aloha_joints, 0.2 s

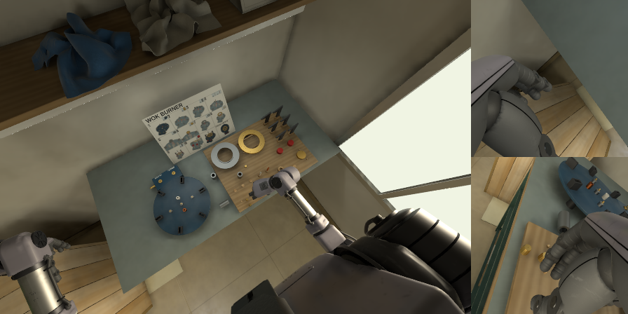R joints -22 7 108 43 -76 -79, 260 -205 65, 1 0 -100, 26 97 0, 28, tips 15 25 125, 22 69 125, 5 68 125, -11 40 66, -27 37 60. L joints 12 37 99 23 -105 0, 411 523 292, -54 21 -82, -84 -13 52, 96, tips 15 12 123, 26 -105 124, 5 -106 125, -16 -106 122, -40 -102 103. Torso joints 786. Base. Camera 208 -30 943, 31 -19 -93, -53 -85 0
[0.208, 0.653, 1.719, 0.410, -1.831, 0.006, 1.00, 0.015, 0.012, 0.123, 0.026, -0.105, 0.124, 0.005, -0.106, 0.125, -0.016, -0.106, 0.122, -0.040, -0.102, 0.103, -0.380, 0.130, 1.877, 0.756, -1.324, -1.376, 0.29, 0.015, 0.025, 0.125, 0.022, 0.069, 0.125, 0.005, 0.068, 0.125, -0.011, 0.040, 0.066, -0.027, 0.037, 0.060, 0.786, 0.000, 0.000, 0.000]

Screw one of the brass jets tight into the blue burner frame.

[0.210, 0.652, 1.718, 0.409, -1.831, 0.005, 1.00, 0.015, 0.012, 0.123, 0.026, -0.105, 0.124, 0.005, -0.106, 0.125, -0.016, -0.106, 0.122, -0.040, -0.102, 0.103, -0.380, 0.130, 1.877, 0.756, -1.324, -1.374, 0.29, 0.015, 0.025, 0.124, 0.022, 0.068, 0.125, 0.005, 0.068, 0.125, -0.011, 0.040, 0.067, -0.027, 0.038, 0.060, 0.786, -0.004, 0.014, 0.000]
